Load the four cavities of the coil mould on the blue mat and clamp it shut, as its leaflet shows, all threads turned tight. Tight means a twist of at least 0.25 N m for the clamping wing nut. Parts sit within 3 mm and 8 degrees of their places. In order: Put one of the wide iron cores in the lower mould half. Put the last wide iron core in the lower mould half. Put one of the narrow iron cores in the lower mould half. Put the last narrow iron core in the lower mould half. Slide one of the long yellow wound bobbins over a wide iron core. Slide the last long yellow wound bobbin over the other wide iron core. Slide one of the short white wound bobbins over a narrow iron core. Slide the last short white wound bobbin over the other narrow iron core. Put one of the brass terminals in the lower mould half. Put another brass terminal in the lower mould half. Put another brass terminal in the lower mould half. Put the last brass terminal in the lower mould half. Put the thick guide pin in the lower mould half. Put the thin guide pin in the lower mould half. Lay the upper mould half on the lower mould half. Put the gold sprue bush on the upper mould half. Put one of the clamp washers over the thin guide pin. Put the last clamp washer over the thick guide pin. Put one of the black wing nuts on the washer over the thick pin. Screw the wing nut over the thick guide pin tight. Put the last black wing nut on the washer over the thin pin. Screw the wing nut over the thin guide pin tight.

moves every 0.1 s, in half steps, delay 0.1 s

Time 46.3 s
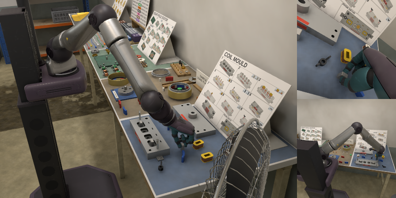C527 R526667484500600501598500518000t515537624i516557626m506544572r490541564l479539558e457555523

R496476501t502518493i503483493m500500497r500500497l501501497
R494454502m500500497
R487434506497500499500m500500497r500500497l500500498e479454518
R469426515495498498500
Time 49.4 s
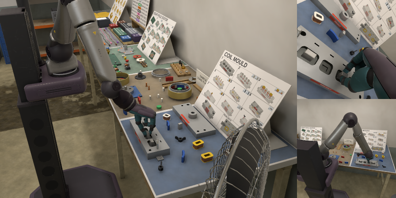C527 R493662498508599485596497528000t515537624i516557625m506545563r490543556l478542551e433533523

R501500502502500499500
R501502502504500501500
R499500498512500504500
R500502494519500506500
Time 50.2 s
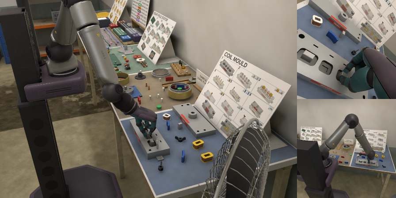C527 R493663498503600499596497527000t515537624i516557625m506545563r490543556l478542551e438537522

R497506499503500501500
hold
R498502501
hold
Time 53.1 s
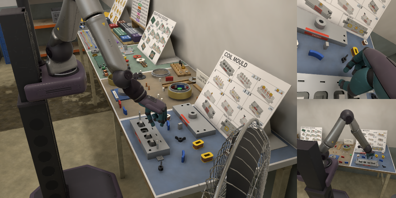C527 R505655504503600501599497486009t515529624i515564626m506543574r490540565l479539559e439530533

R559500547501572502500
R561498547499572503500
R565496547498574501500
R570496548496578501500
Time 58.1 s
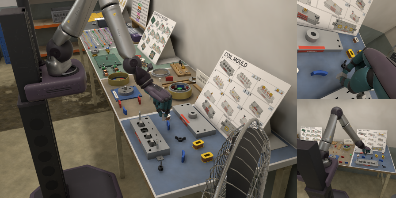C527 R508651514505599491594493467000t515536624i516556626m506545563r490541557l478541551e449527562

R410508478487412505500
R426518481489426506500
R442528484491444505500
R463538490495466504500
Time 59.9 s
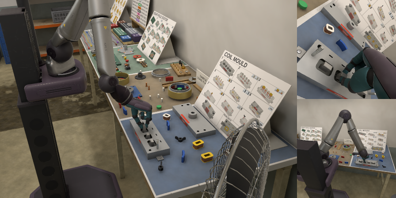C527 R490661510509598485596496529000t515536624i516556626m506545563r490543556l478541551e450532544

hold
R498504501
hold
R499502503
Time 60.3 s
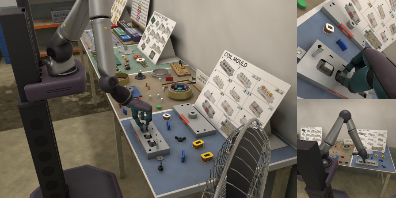C527 R490662510509599485596496528000t515536624i516556626m506545563r490543556l478541551e450533544

hold
R499502503503502501500
R499500498507502502500
R501500496517500505500
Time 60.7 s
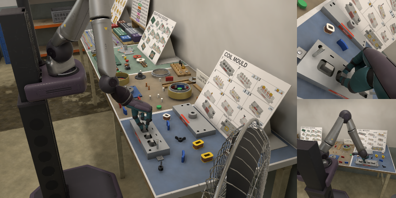C527 R490662510508599486596496527000t515536624i516556626m506545563r490543556l478541551e450533544

R501500491522500507500
R501502491524500509500
R501504491520500508500
R500508494
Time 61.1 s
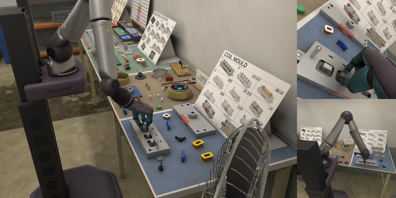C527 R490662509504600497596497527000t515536624i516556626m506545563r490543556l478541551e451535541

R499508496
hold
hold
hold
R498498501
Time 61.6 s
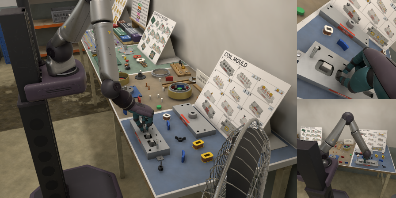C527 R490663509503600501596497527000t515536624i516556626m506545563r490543556l478541551e452536540

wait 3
R498500501e495498491
Re476492474
Re460488457
Re448488448
Re445490445
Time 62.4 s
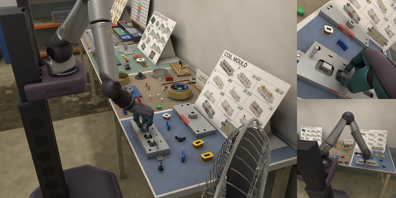C527 R490663509503600500596497527000t515536624i516556626m506545563r490543556l478541551e449535537

Re442492444
Re442496444
Rt503515495i502485495e444500448
Rt501506498i501494498
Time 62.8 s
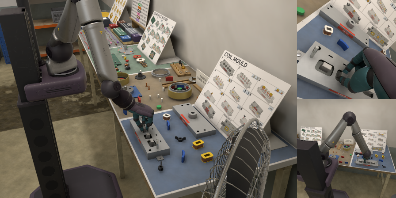C527 R490663509503600500596497527000t515536624i516556626m506545563r490543556l478541551e437533526

R498502501t500499500i500501500
Rt500497500i500502500
Rt500495500i499504500
Rt500485500i499515499m500498503r500499504l500500502
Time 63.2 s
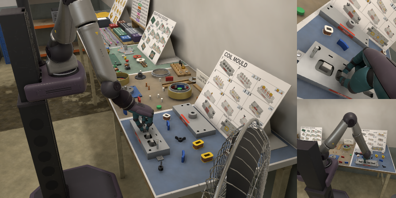C527 R490663509503600500596497527001t515535624i516558626m506545563r490543556l478541551e435533524

R498502501t500480500i499520499m500498504l500499503
Rt500478500i499522499m500499508r500498507l500498506
Rt500481501i500508500r500500504
Ri500498500m500501506r500501503l500500503
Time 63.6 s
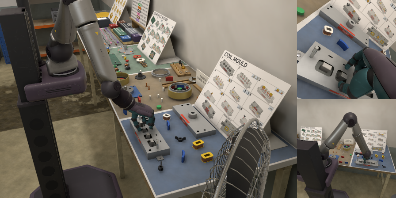C527 R490663509503600500596497527026t515519623i515578624m506543570r490541562l478540556e435533524

Ri500495501r500500502l501500502
Rm500500502
Rt500497500
Rt500498500i500499500r500499501l500500501
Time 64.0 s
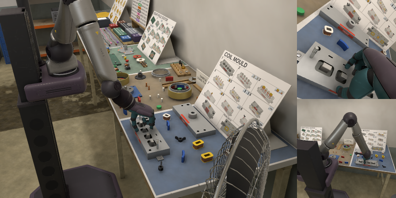C527 R490663509503600500596497527030t515514624i515574625m506543574r490541564l479539558e435533524

Rt500500501i500499500l500500501
Rt500501501r500499501
Rt500502501
Rt500502501
Rt500503501
Rt500504500
Rt500504500
Rt500505500
hold
Rt500506499
R501504502
R501498502t499507499
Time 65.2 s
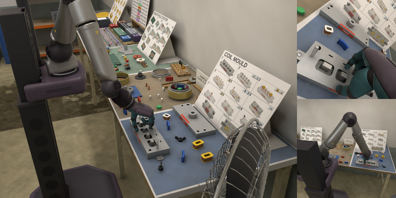C527 R490663509502600500596498527026t515517625i515573625m506543574r490540566l479539559e435533525

R501492502
R502476499501502497500
R506462498502504499500t500501500
R521458493502516499500t500498500
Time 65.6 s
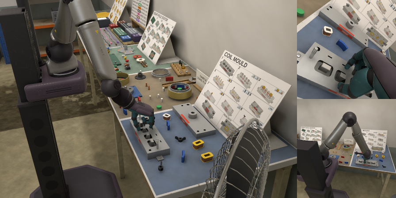C527 R490660509503600501597497526020t515523624i515573625m506543574r490540566l479539559e434531526

R543464485500530500500
R576476474500554500500
R603488462501574502500
R625494457501588502500
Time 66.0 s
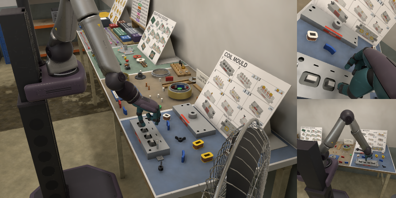C527 R498656505503600501600497507022t514521624i515573625m506543574r490540566l479539559e435530530

R636498453501596502500e561530517
R642498451501600502500e568540514
R641498449501602502500e575554510
R632498452501598502500e581562514
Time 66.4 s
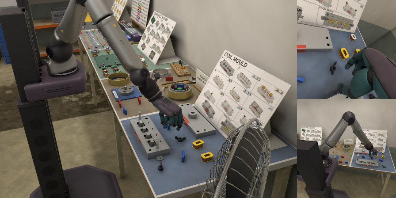C527 R523656496501600500586499449022t514521624i515573625m506543574r490540566l479539559e446536531

R621500458499588503500
R596508471498570501500
R567520479498550501500
R536526488498528501500
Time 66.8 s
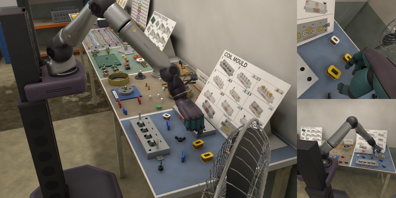C527 R540657490500600501557500418022t514521624i515573625m506543574r490540566l479539559e459547534

R517524494
R504516499
hold
hold
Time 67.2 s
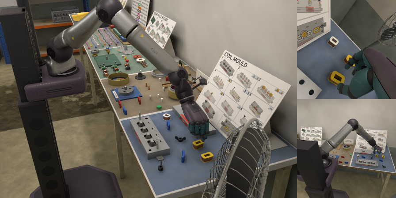C527 R542661489500600500552500415022t514521624i515573625m506543574r490540566l479539559e462551534

hold
R498504501
R498514501500502500500
R498528501
R497538503
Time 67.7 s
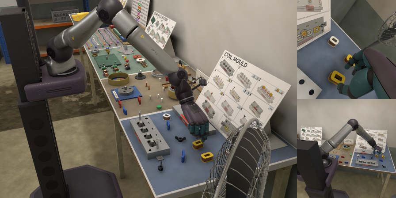C527 R542662489500600500552500415022t514521624i515573625m506543574r490540566l479539559e463552535

R497536503
R496528501
R496516501
hold
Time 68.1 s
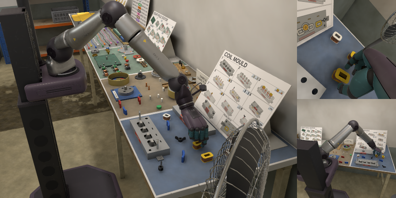C527 R542667489500600500552500414022t514521624i515573625m506543574r490540566l479539559e465555535

R498500501
hold
hold
Rt501505500i500495500
hold
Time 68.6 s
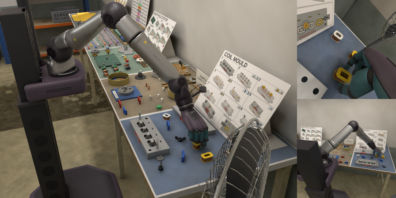C527 R542669489500600500552500414022t514521624i515573625m506543574r490540566l479539559e466555536

Ri500495500
Rt500504500i500495500
Ri500495500
Rt500503500i500495500
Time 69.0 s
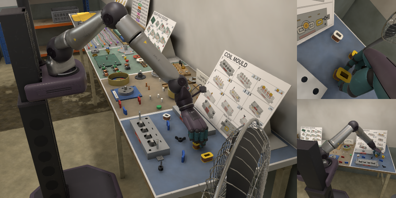C527 R542668489500600500552500414013t515527624i515567626m506543574r490540566l479539559e466555536

Ri500496499
Rt500508498i501492497m500500498r500500498l500500499
Rt501513496i502487496m500500497r500500497l500500497
Rt501514496i502487496m500500497l501500497
R498492501t501514496i502487496m500500497r500500497
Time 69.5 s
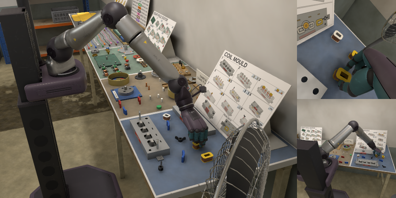C527 R542669489500600500552500414012t515528624i515565625m506543572r490540564l479539558e466555536

R498482501i502486496m500500497r500500497l501501498
R496462501m500500497l500500498
R491438505499496498500m500500497r500500497l500500498
R477424512499486498500m500500497l500500498e452440491
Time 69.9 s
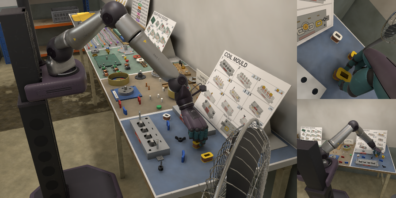C527 R542665489500600500552500414011t515528624i515565625m507544568r491540560l479540555e464552536

R454424527500470500500m500500497r500501497l500501498e433422491
R423438541500448500500
R393460556500428500500m500501498l500501498
R368480571502412499500m500501498r499501499
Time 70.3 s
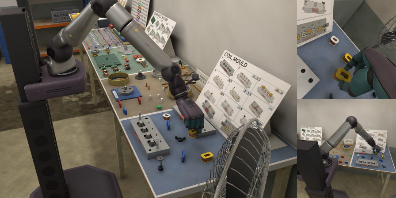C527 R534654493500600499567499425011t515528624i515565625m507544565r491541557l479541552e452539535

R354492578502402499500
R349498582502398499500
R347500585502396499500r500502499l500501500e396458464
R352504585503400501500e414468473
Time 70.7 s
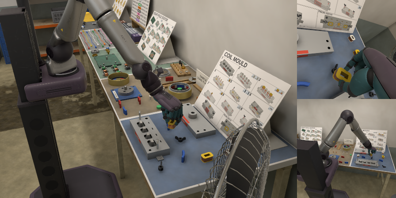C527 R515652503501600499593499463012t515528624i515565625m507545563r490541557l478541551e440530534

R360506578503408501500
R383508566503422501500
R413514547503442501500
R443520530503462501500
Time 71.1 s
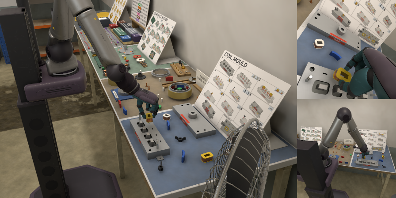C527 R491653518501600499598499519012t515528624i515565625m507545563r490543556l478542551e427525531

R470520517
R487516506
hold
R498504501500498500500
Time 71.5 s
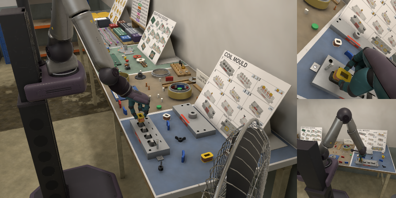C527 R486656520500600500595499531012t515528624i515565625m507545563r490543556l478542551e427526529

hold
hold
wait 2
R500500500500502500500
R498502501
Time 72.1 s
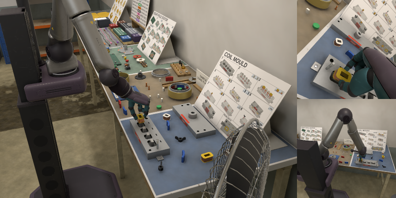C527 R486656520500600500595500532012t515528624i515565625m507545563r490543556l478542551e427526529

R498506501
R498508501
R498510501
R500512500
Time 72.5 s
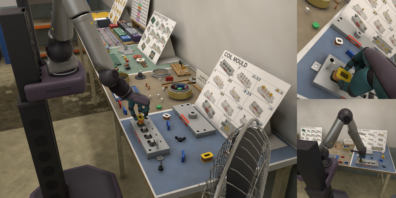C527 R486657520500600500595500531012t515528624i515565625m507545563r490543556l478542551e427527528

R498512501
R498514501
R498512501
R498512501
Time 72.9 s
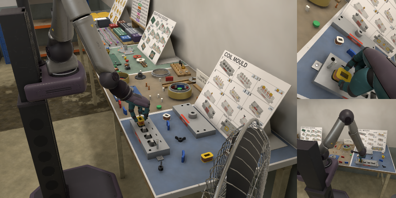C527 R486659520500600500595500531012t515528624i515565625m507545563r490543556l478542551e428528526

R498512501
R498514501
R500514500
R500512500
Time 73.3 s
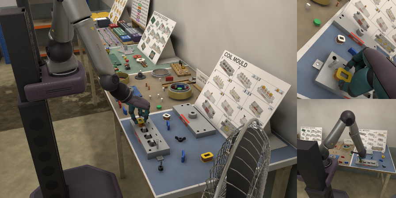C527 R486662520500600500595500531012t515528624i515565625m507545563r490543556l478542551e429530524

R498510501
R498508501
hold
R498498501
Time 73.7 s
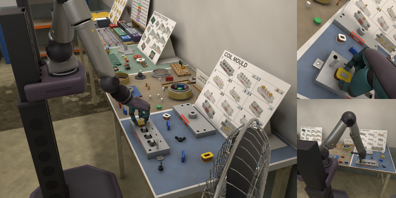C527 R486663520501600500595499531012t515528624i515565625m507545563r490543556l478542551e429531523

hold
hold
hold
Rt502514496i502487496
hold
